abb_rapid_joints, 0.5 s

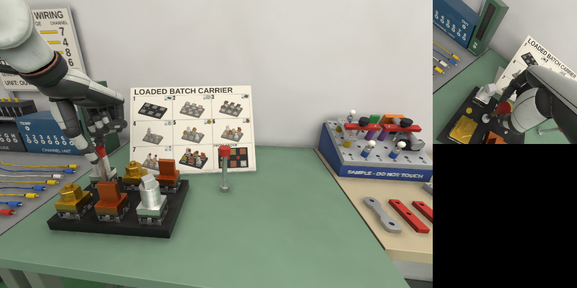R joints 17 -14 118 6 47 -42, 545 -78 981, 2 -1 -100, 100 5 2, 10, tips 13 45 177, 28 90 178, 9 63 99, -14 58 88, -31 58 79. Torso joints 361. Base. Camera 160 -420 1180, 91 13 -40, 14 -99 -1
MoveAbsJ [16.5,-13.7,118.2,5.6,46.6,-41.5], vmax, fine, tool0;
g_MoveTo 10.0;
Set_thumb [12.7,45.5,176.9];
Set_index [28.5,90.5,177.8];
Set_middle [9.4,63.0,99.3];
Set_ring [-13.7,58.5,88.0];
Set_little [-30.6,58.2,79.3];
Set_torso [361.5];
Set_base [0.0,0.0,0.0];

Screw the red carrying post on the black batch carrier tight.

MoveAbsJ [16.5,-13.6,118.1,5.5,46.7,-41.4], vmax, fine, tool0;
g_MoveTo 17.2;
Set_thumb [20.5,40.6,176.6];
Set_index [22.6,96.3,177.9];
Set_middle [9.4,62.9,98.9];
Set_ring [-13.8,58.4,87.7];
Set_little [-30.1,58.2,78.8];
